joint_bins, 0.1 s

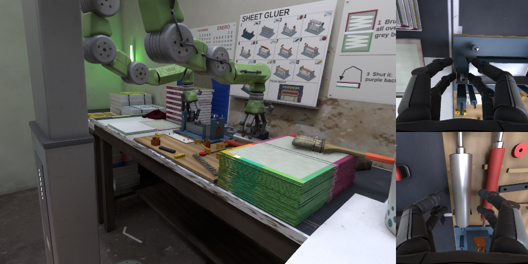R joints -5 17 50 23 145 110 -30, 599 -144 931, 0 0 -100, -100 -1 0, 61, tips 18 -39 147, 18 39 147, -18 39 147, -18 -39 147. L joints 6 -4 54 51 144 115 -133, 558 243 939, 14 -2 -99, 1 -100 2, 34, tips 18 25 147, 18 -25 146, -18 -18 151, -18 17 151. Torso joints 824. Base. Camera -251 -766 1185, 63 74 -25, 77 -64 5

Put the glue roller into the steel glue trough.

128 130 123 128 130 123 130 106 128 129 128 128 127 128 128 127 128 128 129 128 128 128 128 128 128 128 128 72 128 129 128 128 128 128 128 126 129 128 130 128 128 128 128 128
